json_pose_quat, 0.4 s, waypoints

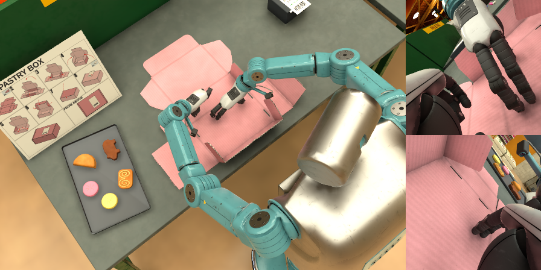R 553 -20 15, 15 1 -99, 10 99 3, 96, tips 15 -12 122, 21 99 126, 4 107 125. L 625 45 34, 16 -26 -95, -23 93 -29, 26, tips 17 -19 106, 16 -76 107, 6 -44 74. Base. Camera -55 454 1527, 35 -20 -91, -61 -79 -6
{"right": {"position": [0.553, -0.020, 0.015], "rotation": [0.073, 0.051, 0.996, 0.011], "gripper": 0.096, "thumb": [0.015, -0.012, 0.122], "index": [0.021, 0.099, 0.126], "middle": [0.004, 0.107, 0.125]}, "left": {"position": [0.625, 0.045, 0.034], "rotation": [0.064, -0.127, 0.980, -0.141], "gripper": 0.026, "thumb": [0.017, -0.019, 0.106], "index": [0.016, -0.076, 0.107], "middle": [0.006, -0.044, 0.074]}, "base": [0.000, 0.000, 0.000]}

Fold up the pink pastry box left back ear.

{"right": {"position": [0.551, -0.023, 0.000], "rotation": [0.069, 0.050, 0.996, 0.003], "gripper": 0.085, "thumb": [0.017, -0.008, 0.123], "index": [0.022, 0.090, 0.127]}, "left": {"position": [0.627, 0.088, 0.077], "rotation": [0.065, -0.132, 0.979, -0.141], "middle": [0.006, -0.043, 0.075]}}
